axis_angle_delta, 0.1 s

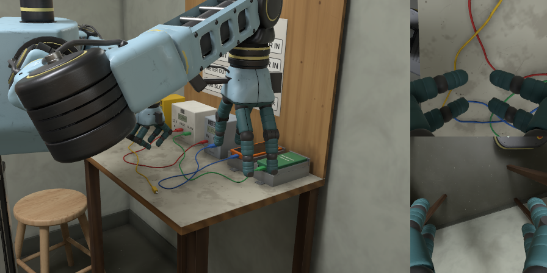R 353 -352 283, 0 0 -100, 0 100 0, 112, tips 19 -66 131, 19 66 131, -19 66 131, -19 -66 131. L 315 273 70, -2 5 -100, 87 49 1, 20, tips 19 18 109, 19 -18 109, -19 -19 109, -19 19 109. Base. Camera 102 -947 520, 29 90 -32, 96 -29 2

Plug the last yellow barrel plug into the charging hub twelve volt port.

right position: 0.0 0.0 0.0; rotation: 0.79 -0.53 -0.32 0.1
left position: -1.0 -8.3 -0.6; rotation: -0.02 0.04 -1.00 16.0; gripper: 2.0; thumb: 0.0 0.0 0.0; index: 0.0 -0.1 0.0; middle: 0.0 0.0 0.0; ring: 0.0 0.1 0.0
base: 0.0 0.0 0.0
